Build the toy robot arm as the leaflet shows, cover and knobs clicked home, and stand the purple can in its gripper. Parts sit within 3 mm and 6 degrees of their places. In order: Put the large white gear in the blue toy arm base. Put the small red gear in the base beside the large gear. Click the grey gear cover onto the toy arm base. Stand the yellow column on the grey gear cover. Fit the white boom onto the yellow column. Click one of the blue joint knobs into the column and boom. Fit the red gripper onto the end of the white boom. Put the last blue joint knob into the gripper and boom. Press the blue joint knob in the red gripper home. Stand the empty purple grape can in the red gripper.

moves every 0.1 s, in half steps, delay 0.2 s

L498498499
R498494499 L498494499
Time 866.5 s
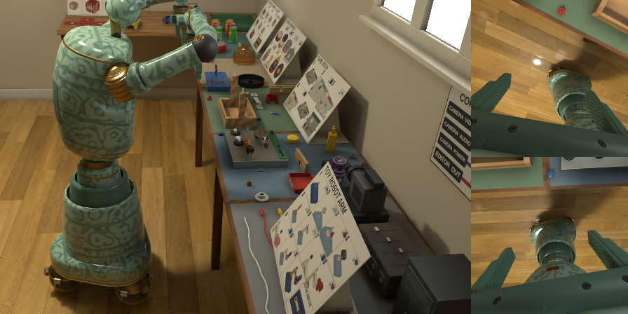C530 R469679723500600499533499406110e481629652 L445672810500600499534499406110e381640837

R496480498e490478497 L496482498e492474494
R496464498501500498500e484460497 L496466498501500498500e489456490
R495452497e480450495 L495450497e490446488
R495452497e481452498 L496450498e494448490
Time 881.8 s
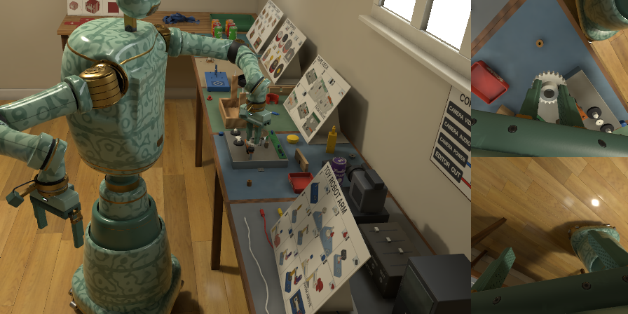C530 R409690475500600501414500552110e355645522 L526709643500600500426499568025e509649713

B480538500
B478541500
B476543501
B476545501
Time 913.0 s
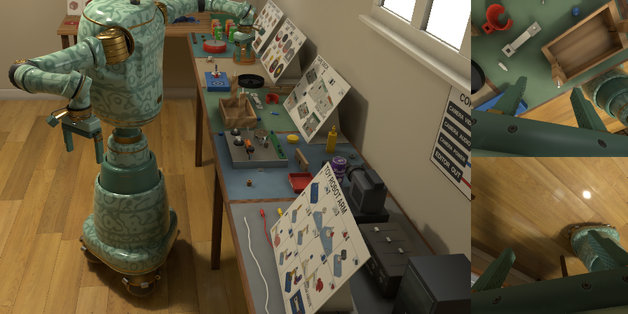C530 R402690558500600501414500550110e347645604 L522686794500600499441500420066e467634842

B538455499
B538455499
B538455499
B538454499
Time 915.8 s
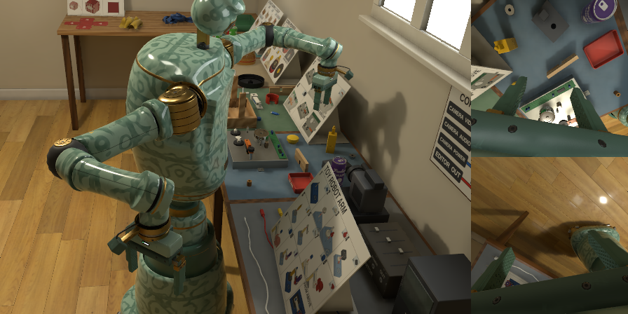C530 R471690438500600501414500551110e416645484 L593686672500600500440500420066e539634721

B505495500
B503497500
hold
hold
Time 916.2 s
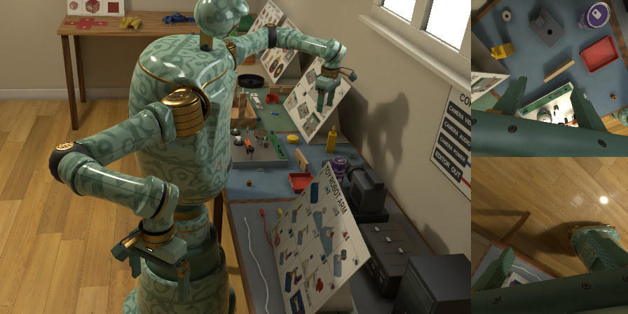C530 R473690435500600501414500551110e418645481 L594686669500600499440500420066e540634719

hold
L514516498500484500500
L531534495500464500500
L549556490500444500500
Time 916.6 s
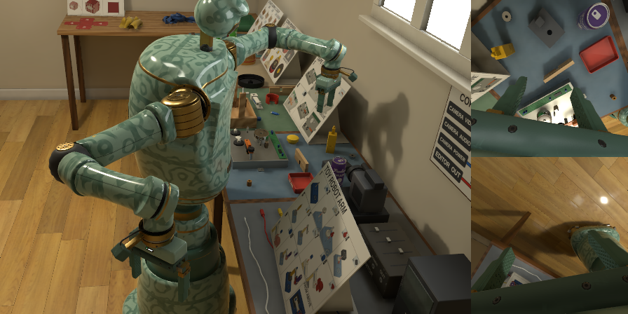C530 R472690435500600501414500551110e418645481 L595687669500600500443500418066e541634718

L561568489500428500500
L562578490501418498500
L560580491501414498500
L554582490501420498500
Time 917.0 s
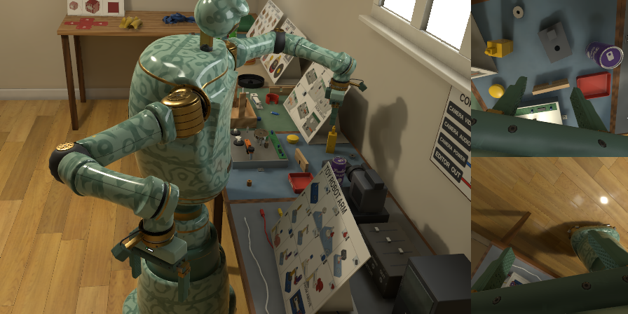C530 R473690435500600501414500551110e418645481 L607701667499600500489500401066e550638711

L548586492501434498500
L541592493499462497500
L533592496499486497500
L521576499
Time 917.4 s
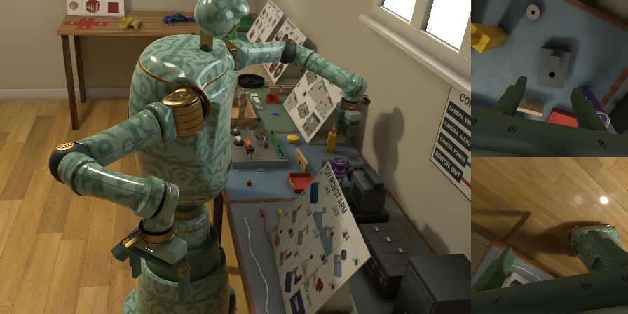C530 R473690435500600501414500551110e418645481 L618720665499600500535500406066e558646701

L510556498
L503528499
hold
L500500500501500498500
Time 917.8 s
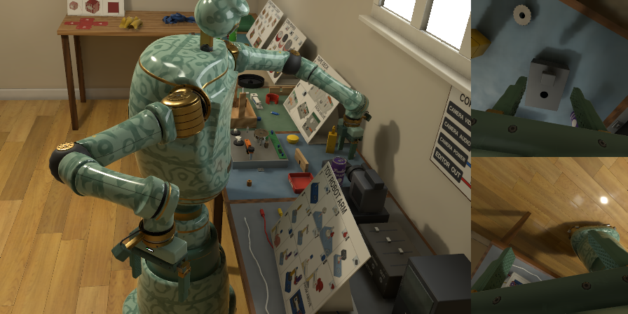C530 R473690435500600501414500551110e418645481 L621732665499600500536500407066e560652696

hold
hold
hold
hold
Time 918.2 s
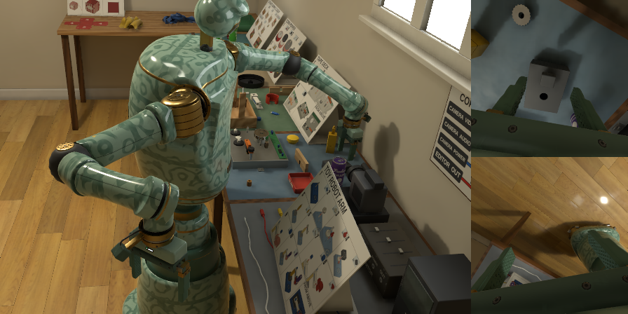C530 R473690435500600501414500551110e418645481 L621732664500600500536500407066e560652696

L500516504500498500482
L499532506500496500500
L500534504
L499526502
L499520502
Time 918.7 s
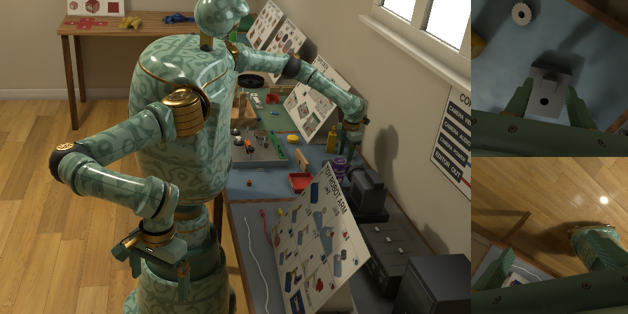C530 R473690435500600501414500551110e418645481 L621737665500600500538500407048e560655695

L500512500
L500506500
Le500494500
hold
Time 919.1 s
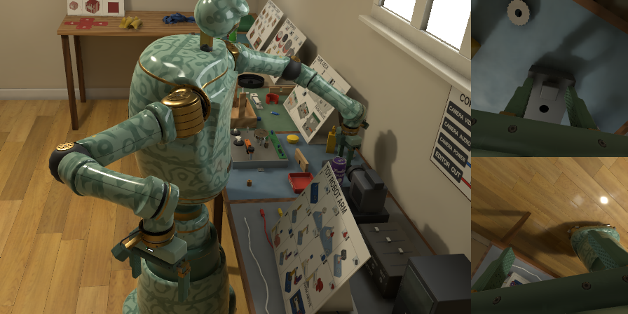C530 R472690435500600501414500551110e418645481 L621740665500600500538500407048e560657694

L500502500500500500465
hold
hold
hold
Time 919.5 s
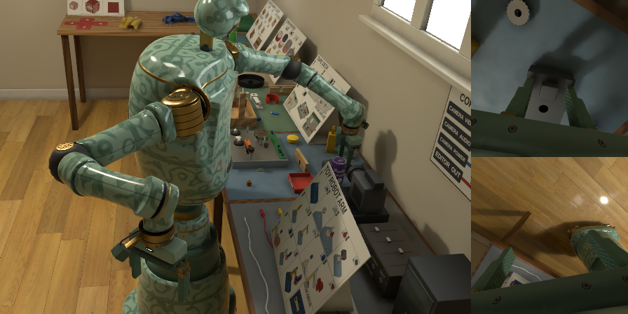C530 R472690435500600501414500551110e418645481 L621740665500600500538500407023e561656694

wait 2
L499476502
L497446501
L496412500
L488390501
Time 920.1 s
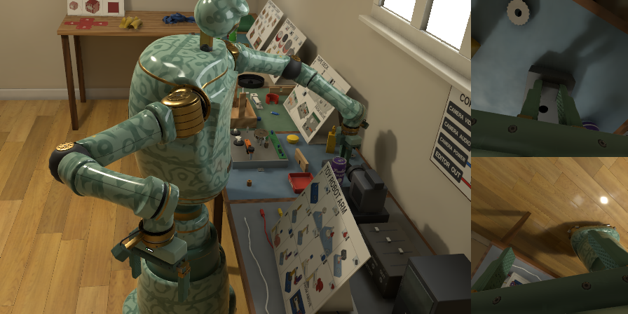C530 R473690435500600501414500551110e418645481 L621737665500600500538500407023e560653696

L471378504500512500500
L453384506499528502500
L431398509499554502500
L413414509501580503500
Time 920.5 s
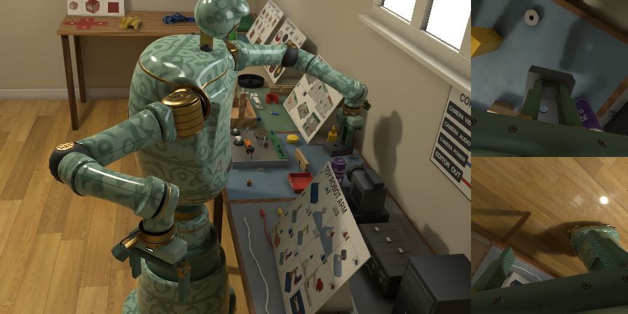C530 R473690435500600501414500551110e418645481 L617714666501600500532500405023e555642706

L400430514501592503500
L399440520500596504500
L415446523500596504500
L439448526501594503500
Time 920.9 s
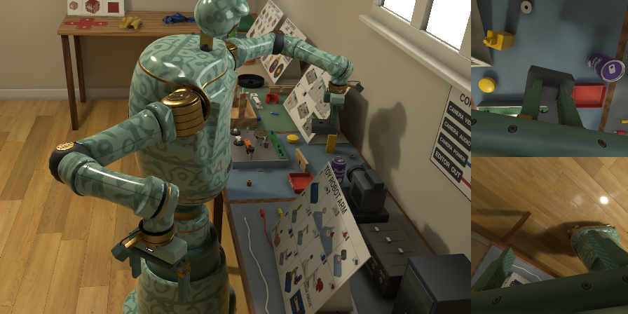C530 R473690435500600501414500551110e418645481 L598697669502600500475500403023e541637719

L458452526501594503500
L472458526503594504500
L478460527501592503500
L485462526501584503500
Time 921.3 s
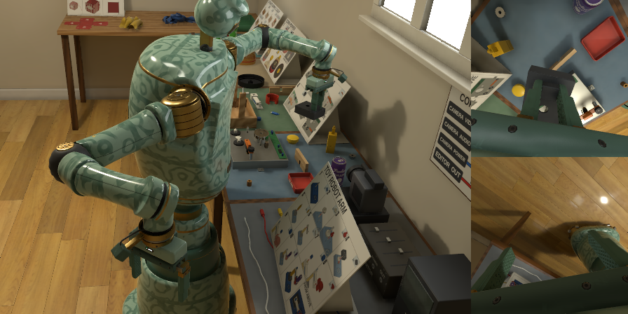C530 R472690435500600501414500551110e418645481 L586686674501600499418500442023e531636724

L492470521502564501500
L495478515500544500500
L497488507500522500500
hold
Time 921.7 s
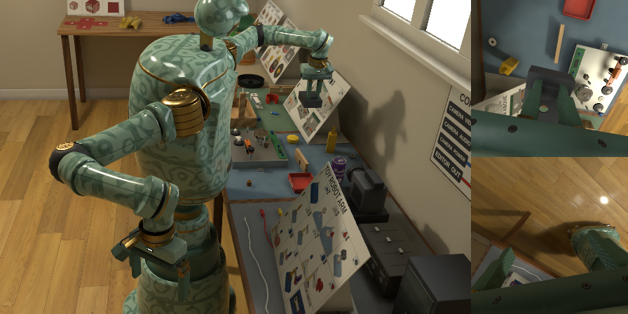C530 R472690435500600501414500551110e418645481 L583679679500600500400500493023e528635726

hold
hold
hold
hold
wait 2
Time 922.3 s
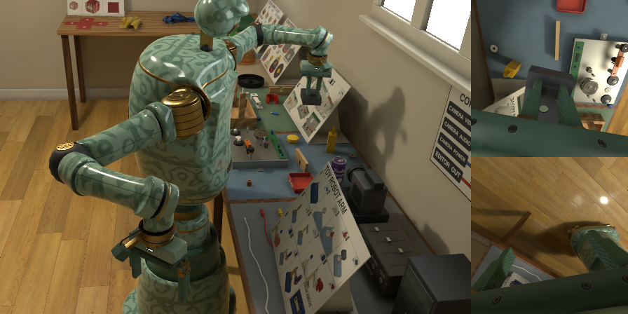C530 R473690435500600501414500551110e418645481 L583678680500600500400500499023e527635726

hold
B498502500
B496504500
B494507500
B492509500
L500500500 B491511500
B489513500
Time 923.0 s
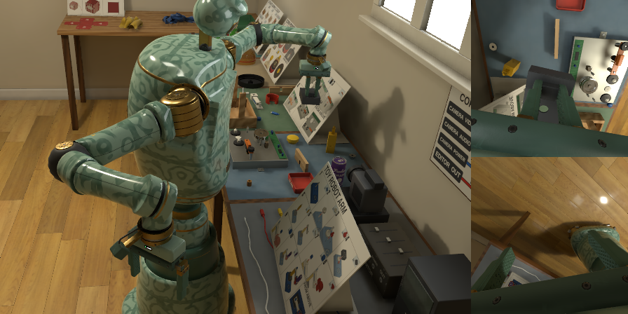C530 R471690437500600501414500551110e416645484 L582678682500600500400500499023e526635729

B486516500
L499498502 B484518499
B483520499
B481522500
